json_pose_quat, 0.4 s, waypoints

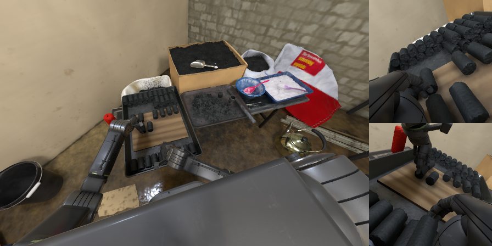R 356 17 62, 0 26 -97, 100 0 0, 59, tips 12 4 104, 20 75 105, 5 75 105, -8 36 47, -18 35 43. L 567 118 50, 1 -26 -97, -100 -7 0, 68, tips 13 2 105, 20 -80 106, 6 -79 105, -8 -34 55, -18 -33 50. Base. Camera 119 -20 683, 53 -16 -84, -29 -96 0
{"right": {"position": [0.356, 0.017, 0.062], "rotation": [0.092, -0.702, -0.700, -0.092], "gripper": 0.059, "thumb": [0.012, 0.004, 0.104], "index": [0.020, 0.075, 0.105], "middle": [0.005, 0.075, 0.105], "ring": [-0.008, 0.036, 0.047], "little": [-0.018, 0.035, 0.043]}, "left": {"position": [0.567, 0.118, 0.050], "rotation": [0.091, 0.725, -0.676, 0.094], "gripper": 0.068, "thumb": [0.013, 0.002, 0.105], "index": [0.020, -0.080, 0.106], "middle": [0.006, -0.079, 0.105], "ring": [-0.008, -0.034, 0.055], "little": [-0.018, -0.033, 0.050]}, "base": [0.000, 0.000, 0.000]}

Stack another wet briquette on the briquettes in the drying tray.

{"right": {"position": [0.356, 0.017, 0.064], "gripper": 0.065, "thumb": [0.012, 0.001, 0.104], "index": [0.020, 0.079, 0.105], "middle": [0.005, 0.078, 0.105], "ring": [-0.008, 0.034, 0.047]}, "left": {"position": [0.568, 0.118, 0.042], "rotation": [0.091, 0.726, -0.675, 0.094], "gripper": 0.045, "thumb": [0.013, -0.004, 0.105], "index": [0.020, -0.075, 0.105], "middle": [0.006, -0.072, 0.105], "ring": [-0.008, -0.034, 0.054]}}
